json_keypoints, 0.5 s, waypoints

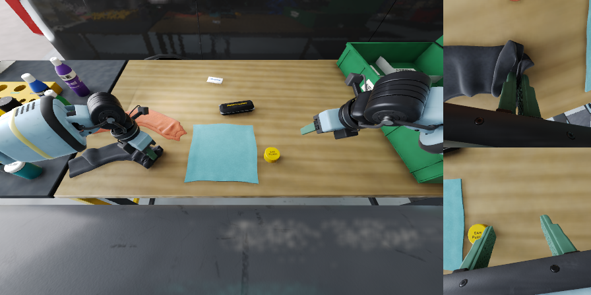R 468 -287 140, 42 7 -91, 18 -98 1, 65. L 436 245 33, -4 -17 -98, -50 -85 17, 5. Base. Head 0 58. Camera 164 0 517, 53 0 -85, 0 -100 0
{"right": {"points": [417.8, -294.8, 248.3, 460.6, -244.8, 139.2, 475.6, -328.9, 140.0]}, "left": {"points": [441.1, 265.4, 150.8, 429.6, 234.7, 34.7, 442.2, 256.0, 30.5]}, "base": [0.0, 0.0, 0.000], "head": [0.002, 1.010]}

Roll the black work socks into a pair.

{"right": {"points": [417.8, -294.8, 248.2, 460.6, -244.9, 139.2, 475.6, -328.9, 140.0]}, "left": {"points": [463.7, 310.4, 151.1, 438.1, 249.7, 50.0, 449.1, 270.0, 38.3]}, "base": [0.0, -0.1, 0.000]}
